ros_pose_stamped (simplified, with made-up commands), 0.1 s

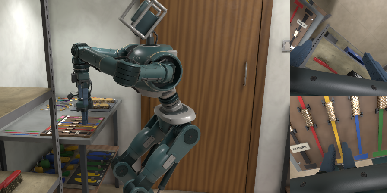R 364 -79 39, 0 0 -100, -46 -89 0, 15. L 401 162 231, 0 0 -100, 0 100 0, 110. Base. Camera 582 1465 582, -33 -91 -26, -94 34 0
right_pose: {position: {x: 0.3644, y: -0.0785, z: 0.0386}, orientation: {x: -0.972, y: 0.235, z: 0.000, w: 0.001}}
right_gripper: {position: 0.0154}
left_pose: {position: {x: 0.4012, y: 0.1616, z: 0.2307}, orientation: {x: 0.000, y: 1.000, z: 0.000, w: 0.000}}
left_gripper: {position: 0.1100}
base: {forward: 0.0000, left: 0.0000, turn_left: 0.000}

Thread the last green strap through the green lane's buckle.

right_pose: {position: {x: 0.3829, y: -0.0804, z: 0.0502}, orientation: {x: -0.972, y: 0.234, z: 0.000, w: 0.001}}
left_pose: {position: {x: 0.4012, y: 0.1617, z: 0.2307}, orientation: {x: 0.000, y: 1.000, z: 0.000, w: 0.000}}
base: {forward: 0.0001, left: 0.0001, turn_left: 0.000}
